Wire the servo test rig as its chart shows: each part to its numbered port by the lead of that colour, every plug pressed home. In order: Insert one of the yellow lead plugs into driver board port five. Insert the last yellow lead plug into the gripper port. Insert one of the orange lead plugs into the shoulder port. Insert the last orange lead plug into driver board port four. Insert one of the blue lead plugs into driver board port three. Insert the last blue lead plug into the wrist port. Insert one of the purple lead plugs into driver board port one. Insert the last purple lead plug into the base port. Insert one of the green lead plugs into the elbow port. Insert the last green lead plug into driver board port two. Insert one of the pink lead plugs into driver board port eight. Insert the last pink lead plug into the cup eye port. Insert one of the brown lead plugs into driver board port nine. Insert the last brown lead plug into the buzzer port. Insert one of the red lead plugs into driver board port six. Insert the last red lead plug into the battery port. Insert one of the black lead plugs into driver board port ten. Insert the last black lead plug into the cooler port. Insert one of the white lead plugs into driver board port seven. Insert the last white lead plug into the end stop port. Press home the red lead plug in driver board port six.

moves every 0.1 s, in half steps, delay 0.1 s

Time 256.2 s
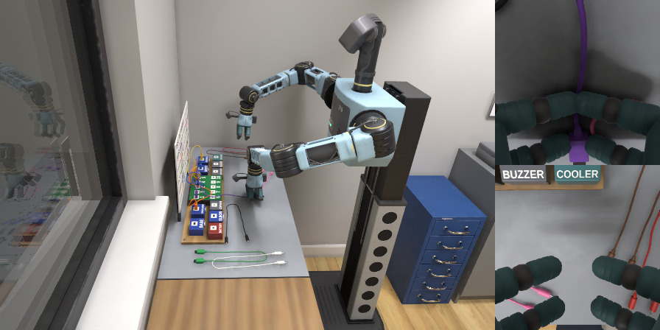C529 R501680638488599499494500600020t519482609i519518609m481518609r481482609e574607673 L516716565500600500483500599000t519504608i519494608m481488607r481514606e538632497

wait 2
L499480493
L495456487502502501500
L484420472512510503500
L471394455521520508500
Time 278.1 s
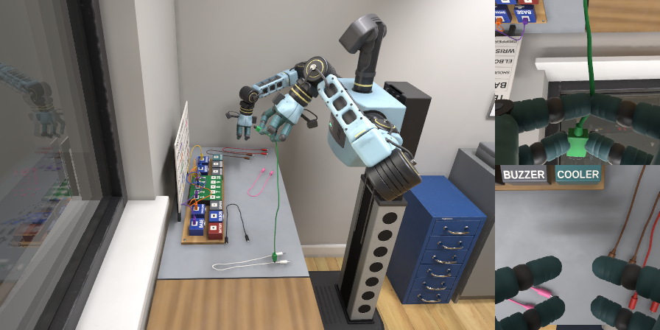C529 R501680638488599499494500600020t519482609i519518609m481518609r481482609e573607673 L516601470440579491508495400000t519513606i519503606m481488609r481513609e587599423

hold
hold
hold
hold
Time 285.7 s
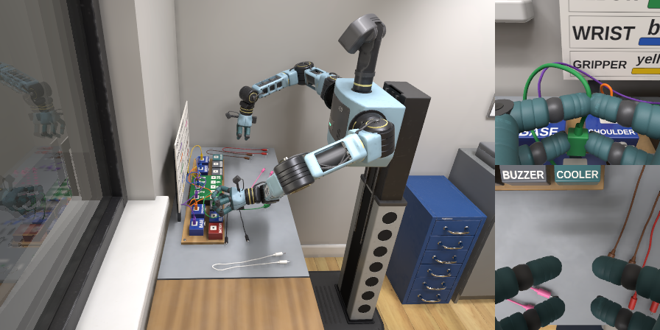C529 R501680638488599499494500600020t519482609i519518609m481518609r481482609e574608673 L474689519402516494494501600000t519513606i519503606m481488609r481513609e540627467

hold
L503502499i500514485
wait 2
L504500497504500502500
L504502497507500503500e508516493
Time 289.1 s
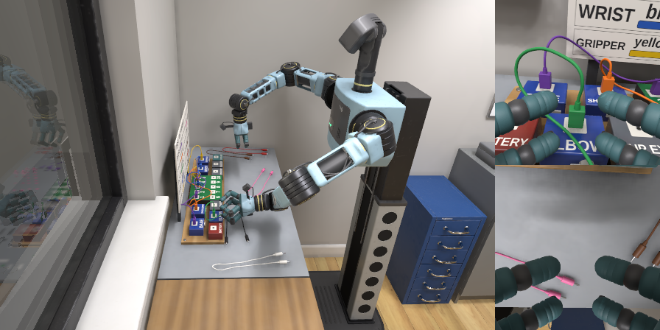C529 R502685621512599505487497599023t519481609i519520609m481519609r481480609e556607665 L484694519401515495494493600027t519522609i519479609m481478609r481522609e544635465

R519526360504482469500 L571476495505516489500
R524524363500482482500 L545470482513532477500
R529522363495480496500 L520472477518542468500e544430390
R531524364490480506500 L509482478519546465500e567436386
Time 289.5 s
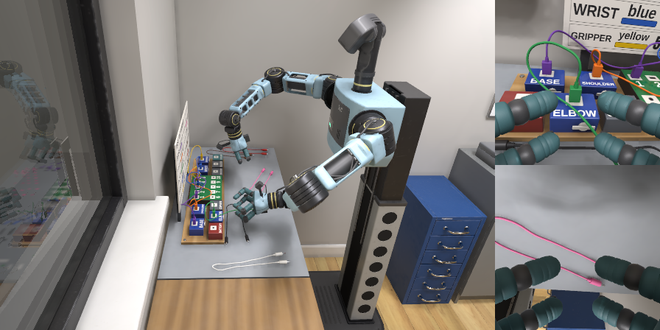C529 R505689597530595510476497597023t519481609i519520609m481519609r481480609e538610646 L495690518403524507505488599027t519522609i519479609m481478609r481521609e548633455

R534522365488478516500 L503486479519546465500e576444399
R538522367486476524500 L502490477517546464500e571442419
R543524370486474529500 L502490477517544464500
R550528373483474530500 L501490474515540465500
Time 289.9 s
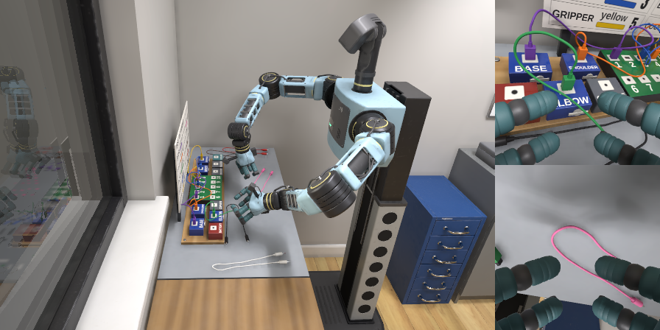C529 R511694572520598509462500593023t519481609i519520609m481519609r481480609e531613634 L496689514416541536527474593027t519522609i519479609m481478609r481521609e560622438

R557534379484472528500 L501490470515536465500
R560542389484470523500 L504490464515534465500
R552548416489474517500 L507490459515530465500
R537550447492482512500 L507486450512526466500
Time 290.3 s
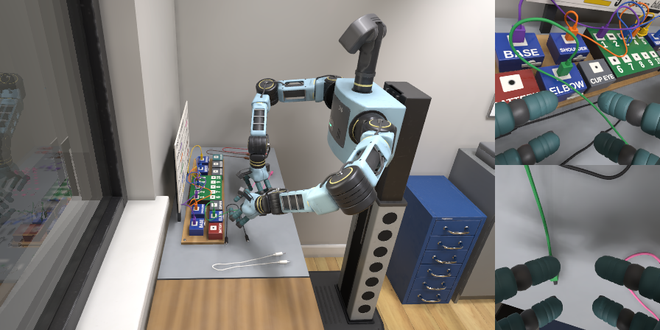C529 R520701551504600503446499584023t519481609i519520609m481519609r481480609e528616621 L497688509436553556539459582027t519522609i519479609m481478609r481521609e568614430

R521534475495490506500 L510482429510518465500
L516478408505510462500e545466480
L522476386496498462500e562470477
R501500503 L528476374485486466500e575480479
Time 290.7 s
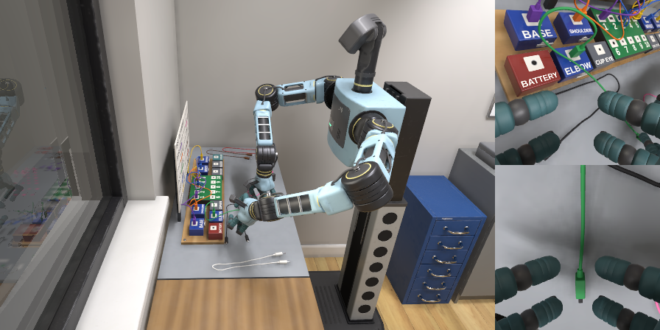C529 R524706546500600501441499581023t519481609i519520609m481519609r481480609e527620615 L499685496454561565536446576027t519522609i519479609m481478609r481521609e576608426

L529480376473480469500e575490479
L529482385463478471500e566504483
Re499494497 L529486390451478467500e549508490
L529488390441478465500e529506496
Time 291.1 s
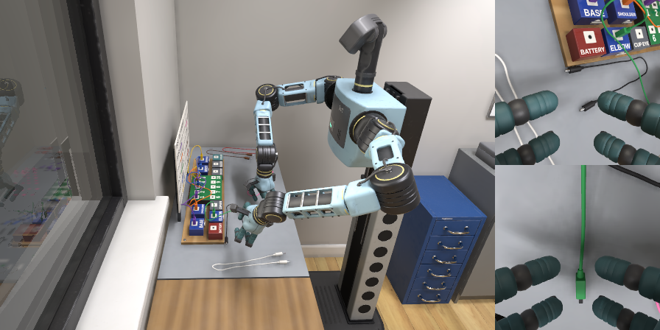C529 R524706546500600501441499581023t519481609i519520609m481519609r481480609e528620615 L505682474461577550518454587027t519522609i519479609m481478609r481521609e590607422

L531488391437478460500
L531488399438480459500
Re501500498 L527488417448482461500e466488506
L520490441459488469500
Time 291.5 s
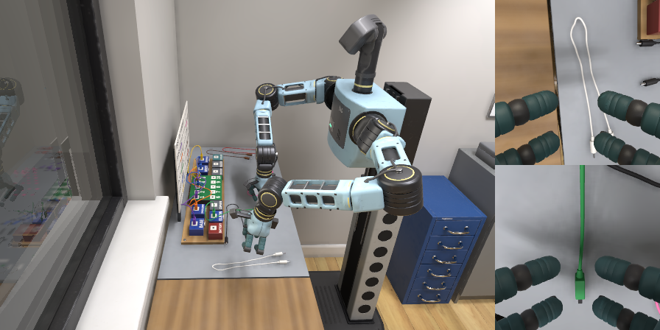C529 R524706546500600501441500581023t519481609i519520609m481519609r481480609e527620615 L511681455477596515499485599027t519522609i519479609m481478609r481521609e593607422

L514494467474492481500
hold
hold
hold
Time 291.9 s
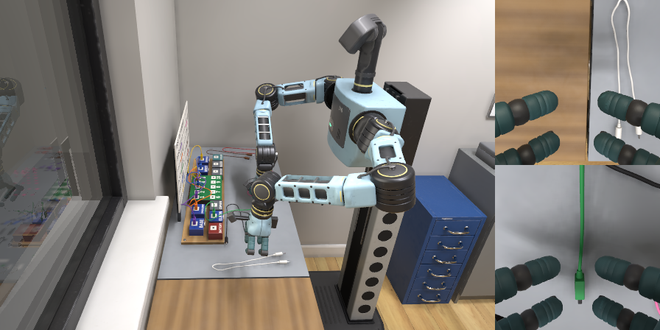C529 R524706546500600501441500581023t519481609i519520609m481519609r481480609e527620615 L513680449488599500494499600027t519522609i519479609m481478609r481521609e589606422

hold
L502498501
hold
R502500505
R501500507
hold
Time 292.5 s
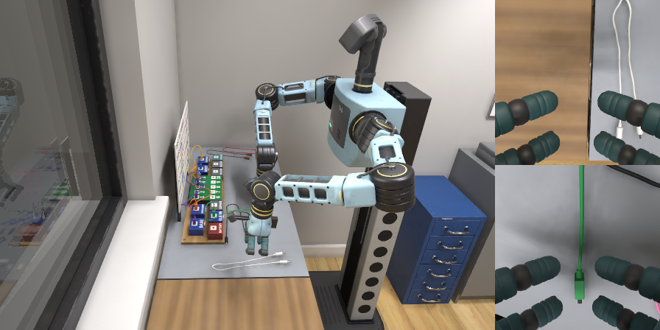C529 R524706546500600501441500581023t519481609i519520609m481519609r481480609e527620615 L513680448488599499494500600027t519522609i519479609m481478609r481521609e589606422

hold
hold
R516508494
R528516489
R529522485497498501500
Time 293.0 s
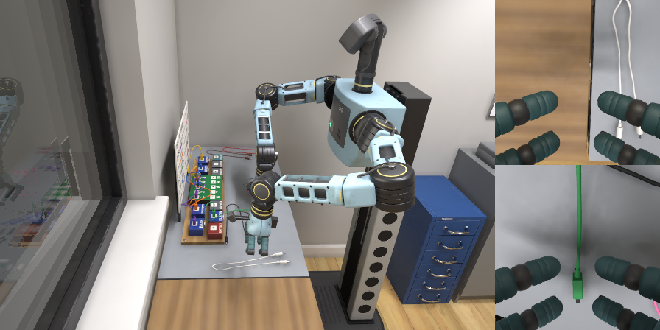C529 R524707546500600501442500581023t519481609i519520609m481519609r481480609e527620615 L513680448488599499494500600027t519522609i519479609m481478609r481521609e589606422

R523522485
R513520491
R506514496
R503508499
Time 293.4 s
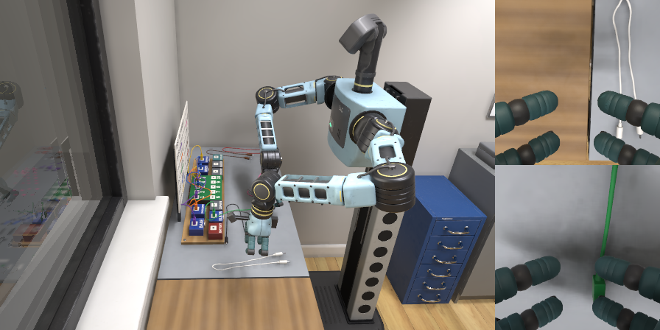C529 R528711543500600500441500581023t519481609i519520609m481519609r481480609e528623612 L513680448488599499494500600027t519522609i519479609m481478609r481521609e589606422

hold
R504502497
R507502495m500501501
R509502491
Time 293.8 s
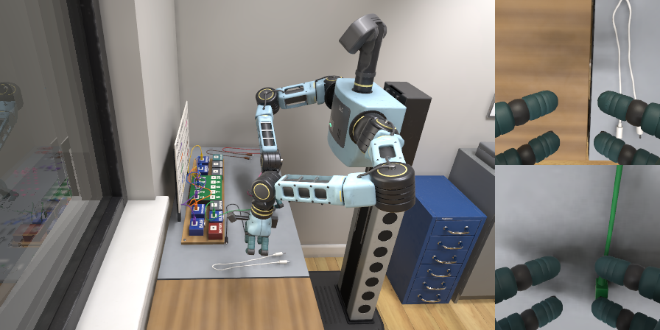C529 R528712543500600500441500581023t519481609i519520609m481518608r481480609e528623612 L513680448488599499494500600027t519522609i519479609m481478609r481521609e589606422

R509502491
R509502491m500502502
R508502493500500500500
R508502493
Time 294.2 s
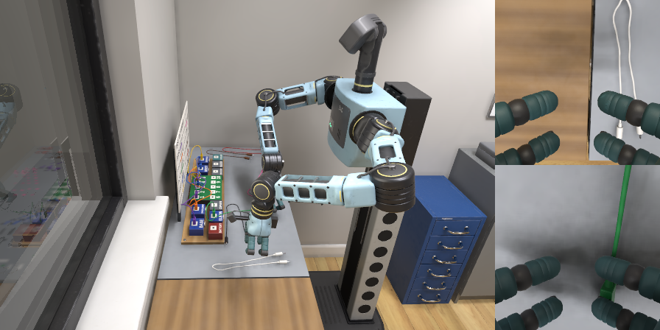C529 R530712541500600500441500581023t519481609i519520609m481519609r481480609e528624610 L513680448488599499494500600027t519522609i519479609m481478609r481521609e589606422

R507502495m500502501
R505494498
R501484503
R493474510m500500499
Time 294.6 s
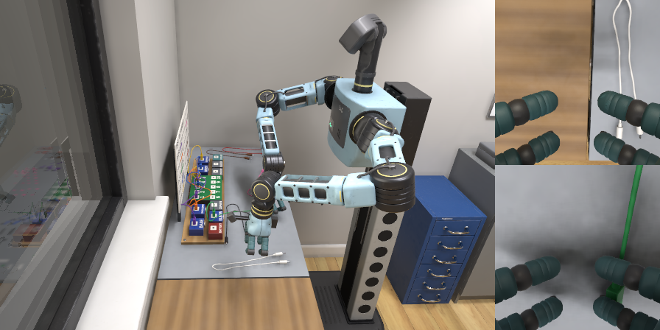C529 R531712540500600500441500581023t519481609i519520609m481520610r481480609e528624609 L513680448488599499494500600027t519522609i519479609m481478609r481521609e589606422

R482472518m500499499
R477476524
R477484524
R485490517
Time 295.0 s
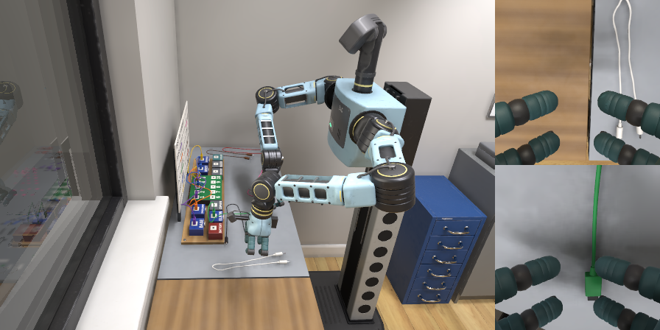C529 R528708542500600500441500581023t519481609i519520609m481520609r481480609e527622612 L513680448488599499494500600027t519522609i519479609m481478609r481521609e589606422

hold
hold
R502500501
hold
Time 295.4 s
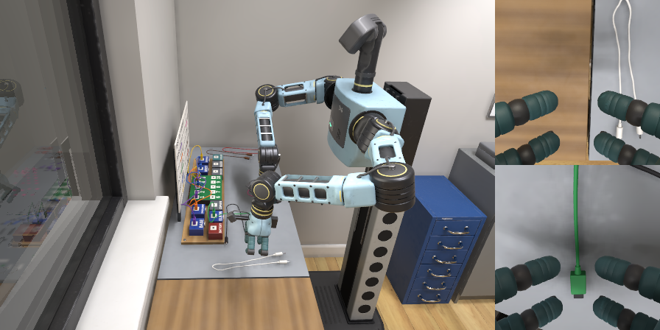C529 R526707544500600500441500581023t519481609i519520609m481520609r481480609e527621614 L513680448488599499494500600027t519522609i519479609m481478609r481521609e589606422

R501504503
R499520502
R497536501500498500500
R498542499
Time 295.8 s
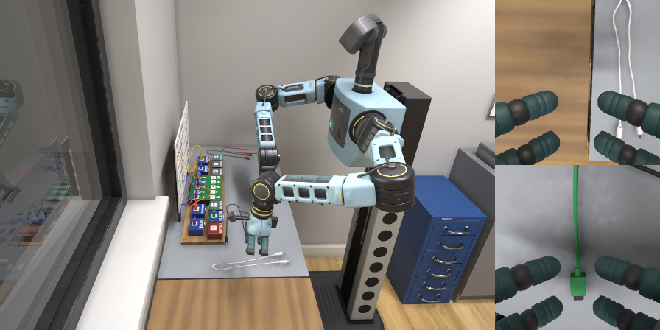C529 R526708544500600500441500581023t519481609i519520609m481520609r481480609e528621614 L513680448488599499494500600027t519522609i519479609m481478609r481521609e589606422

R500538500500498500500
R502528501
R503520504
R503512504
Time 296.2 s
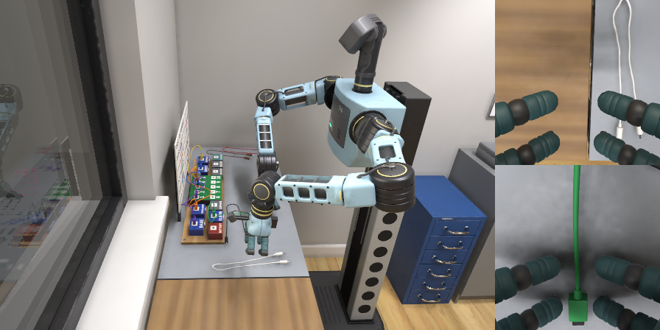C529 R525715543500600500440500580023t519481609i519520609m481520609r481480609e528625611 L513680448488599499494500600027t519522609i519479609m481478609r481521609e589606422

hold
Ri500500501
Rm500500501
Rt500499501 L501498503
Rt500504501i500496501m500496501r500504501
hold
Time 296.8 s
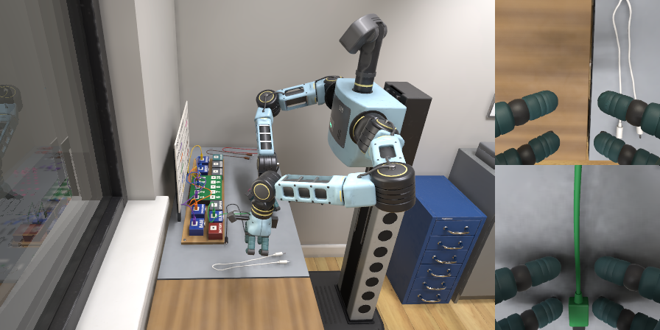C529 R525716543500600500440500580023t519481608i519519608m481519608r481481608e528625611 L513680448488599499494500600027t519522609i519479609m481478609r481521609e588606422

R501504503t500504501i500496501m500496501r500504501
Rt500504501i500496501m500496501r500504501
Rt500504501i500496501m500496501r500504501
R501506503t500505500i500495500m500501500r500499500
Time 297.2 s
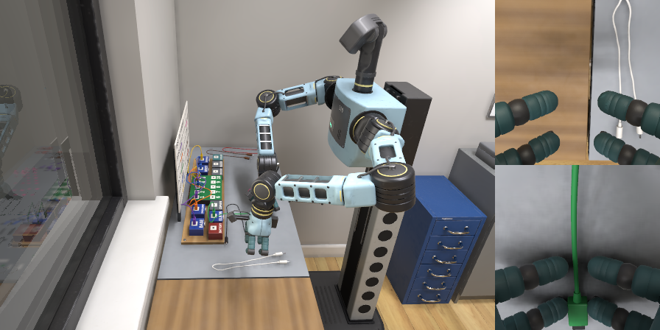C529 R525716543500600500440500580012t519487609i519514609m481515609r481485609e528625611 L513680448488599499494500600027t519522609i519479609m481478609r481521609e588606422

Rt500505500i500495500
Rt500505500i500495500
R500504504t500504501i500496501m500501501
Rt500504501i500496501
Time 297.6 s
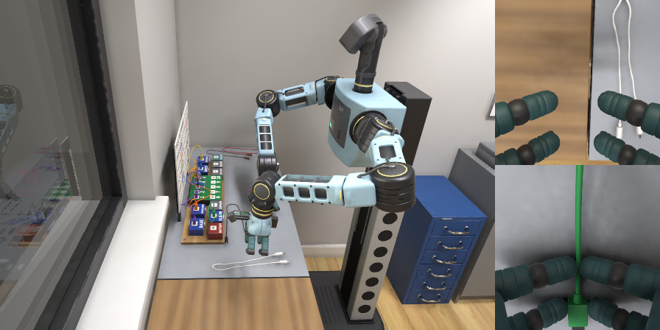C529 R526716543500600500440500580000t519493608i519509608m481515608r481485608e528626611 L513680448488599499494500600027t519522609i519479609m481478609r481521609e589606422

Rt500500501i500499500
Rt500505496i500492494m500491495r500509495
Rt500510491i500485487m500484488r500516489
Rt500513488i500481482m500481484r500519484
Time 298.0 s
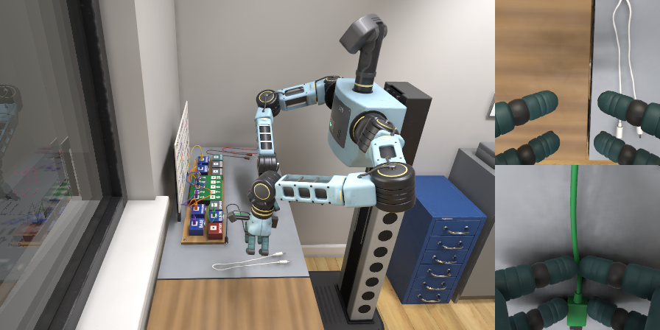C529 R525716543500600500440500580000t519494608i519508608m481514608r481486608e528625612 L513680448488599499494500600027t519522609i519479609m481478609r481521609e589606422

R503504504t500512490i500482484r500518485
Rm500483486
Ri500484486
hold
hold
Rr500517486
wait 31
R501498503
R500482504
R494460508496498500500
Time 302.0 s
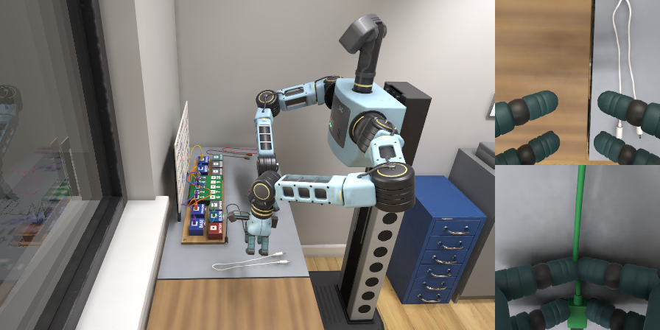C529 R525716544500600500440500580000t519495607i519506607m481513607r481487607e528626611 L513680448488599499494500600027t519522609i519479609m481478609r481521609e589606422

R480434515478490496500
R465420521455482492500
R456424526438478494500
R455436525431480500500
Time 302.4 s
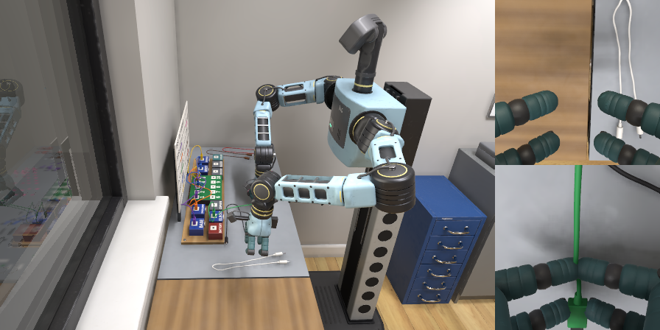C529 R522707545503599489436511576000t519495607i519506607m481513607r481487607e529621621 L513680448488599500494500600027t519522609i519479609m481478609r481521609e589606422

R456448523429486510500
R456456521428490516500
R458460522428498525500
R458464522431504531500
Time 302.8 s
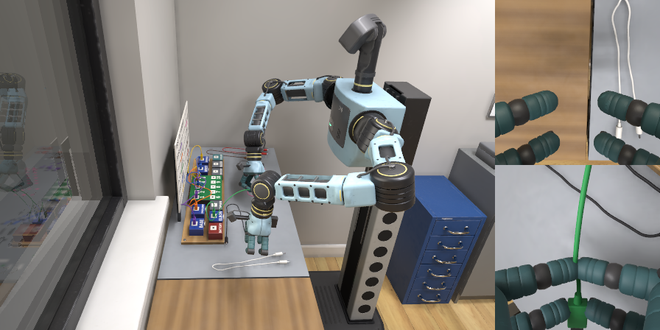C529 R514696548503586449428537558000t519495607i519506607m481513607r481487607e538622643 L513680449488599499494500600027t519522609i519479609m481478609r481521609e589606422

R456466523439510539500
R456470523446518543500
R453472524452526548500
R451474523460534550500
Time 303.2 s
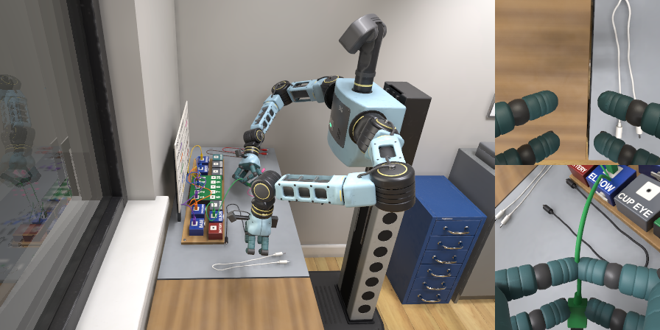C529 R506689551485559421421541546000t519496607i519505607m481513607r481487607e550628656 L513680449488599499494500600027t519522609i519479609m481478609r481521609e589606422

R452476521470538548500
R454480518481542544500
R456484517490546539500
R456490517496552536500
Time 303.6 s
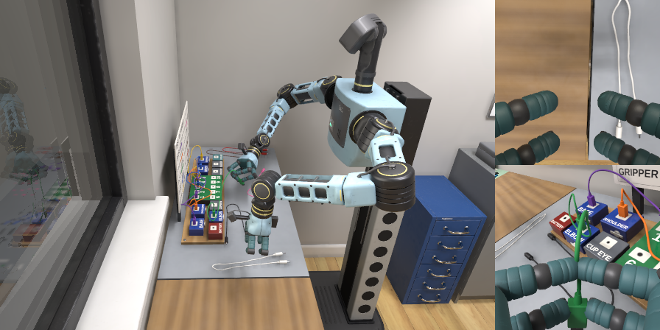C529 R497684554455534418422529555000t519496607i519505607m481513607r481487607e555631659 L513680449488599499494500600027t519522609i519479609m481478609r481521609e589606422

R457492515499558533500
R456492512502562532500e469532454
R455496511506568529500
R454500509509570527500
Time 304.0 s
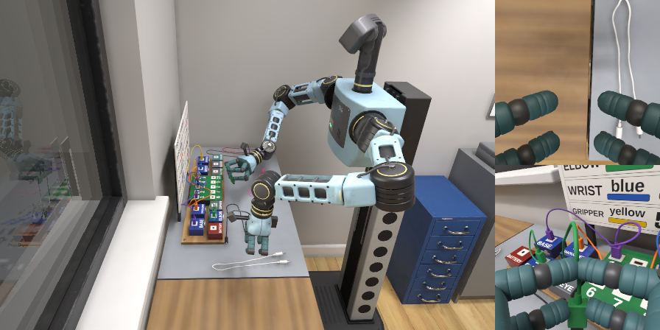C529 R488682556425520437439515578000t519496607i519505607m481513607r481487607e551633654 L513680449488599499494500600027t519522609i519479609m481478609r481521609e589606422

R453506506510572525500
R453508506509570522500
R456514503507560517500
R457518501506544512500
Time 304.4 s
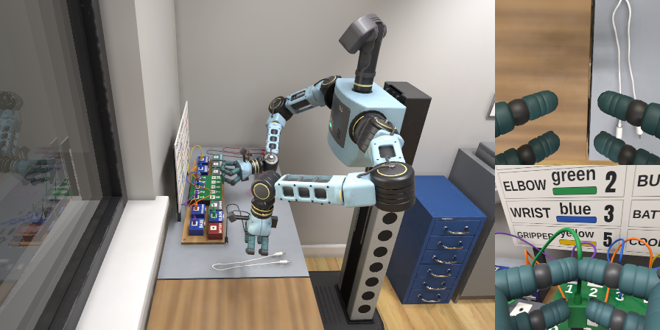C529 R478682559404509474474504597000t519496607i519505607m481513607r481487607e546643640 L513680449488599499494500600027t519522609i519479609m481478609r481521609e589606422

R447516499504526506500
R434512499
R426512497
R428514498
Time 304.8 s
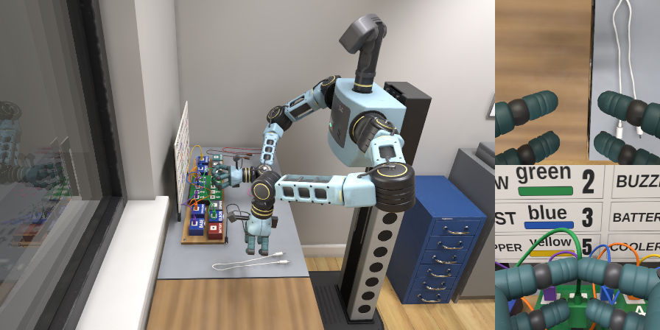C529 R468685559400503494494500600000t519496607i519505607m481513607r481487607e543648627 L513680448488599499494500600027t519522609i519479609m481478609r481521609e589606422

R438516499
R451518501
R469516500
R484512501
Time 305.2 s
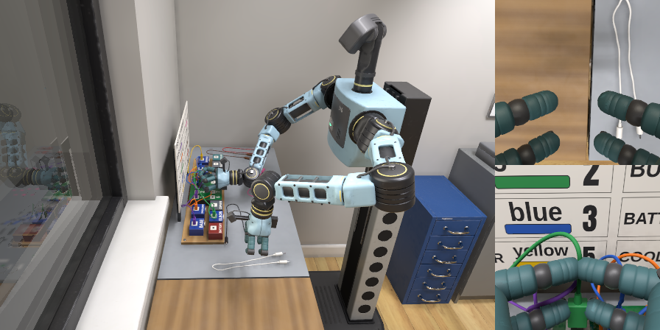C529 R456688558400503494494500600000t519496607i519505607m481513607r481487607e541648621 L513680448488599499494500600027t519522609i519479609m481478609r481521609e589606422

hold
hold
R502500501
hold
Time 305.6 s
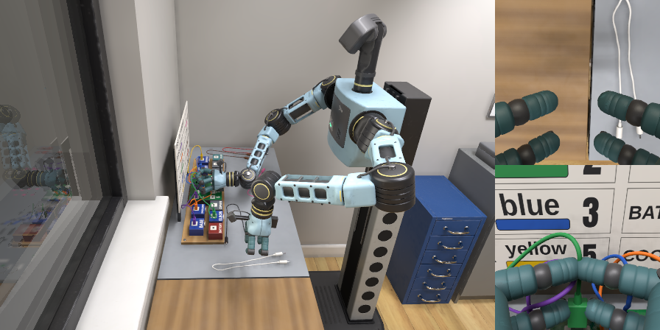C529 R454690558400504494494500600000t519496607i519505607m481513607r481487607e541649619 L513680448488599499494500600027t519522609i519479609m481478609r481521609e589606422

hold
R500504500503500499500
R501508498507500499500
R501512498
R502514501
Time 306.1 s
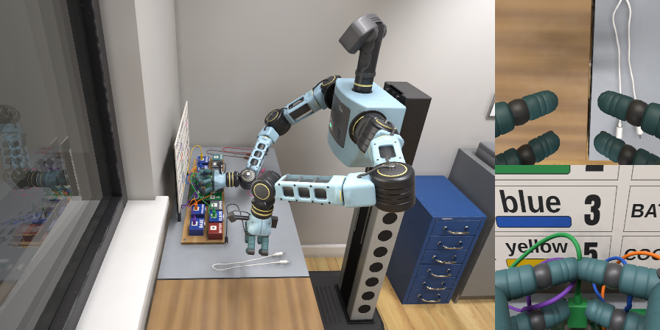C529 R454691558400504494494498600000t519496607i519505607m481513607r481487607e541649618 L513680448488599499494500600027t519522609i519479609m481478609r481521609e589606422

R501514503
R503514504
R501512503
hold
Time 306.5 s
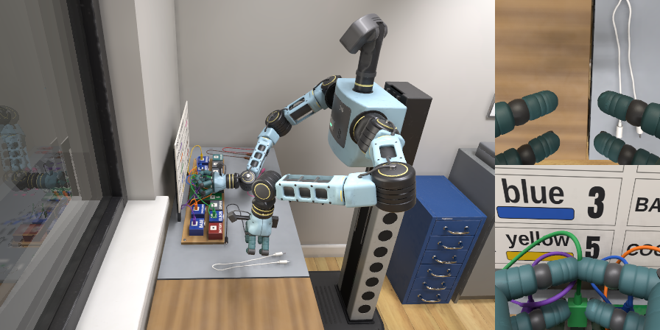C529 R454692557400504495494496600000t519496607i519505607m481513607r481487607e541649617 L513680448488599499494500600027t519522609i519479609m481478609r481521609e589606422

hold
hold
R499506502
R498512504498500495500
R496518503499500488500
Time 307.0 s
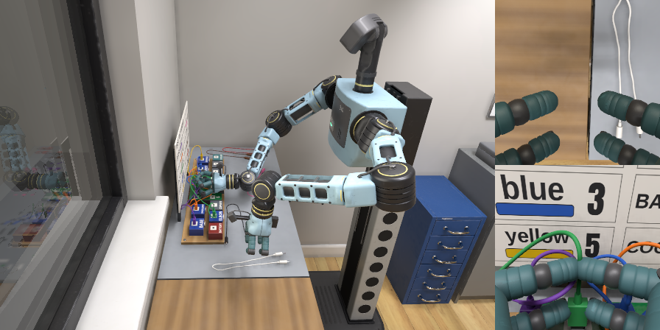C529 R454693557400505495494496600000t519496607i519505607m481513607r481487607e541650617 L513680448488599499494500600027t519522609i519479609m481478609r481521609e588606422

R496520503
R499520502
R499522502
R501518503
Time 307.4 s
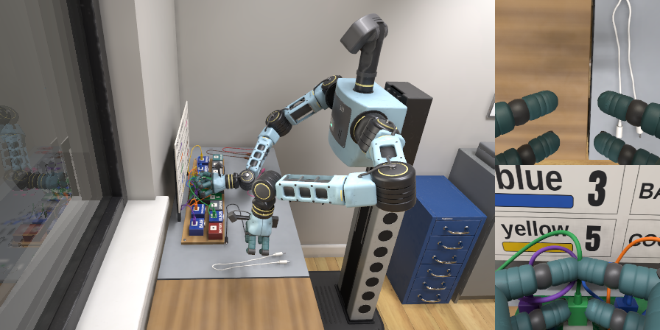C529 R453695557401510495494497600000t519496607i519505607m481513607r481487607e541649617 L513680448488599499494500600027t519522609i519479609m481478609r481521609e588606422

R499518502
R499518502
hold
hold
R499514502t500508493i500487488m500484488r500515489
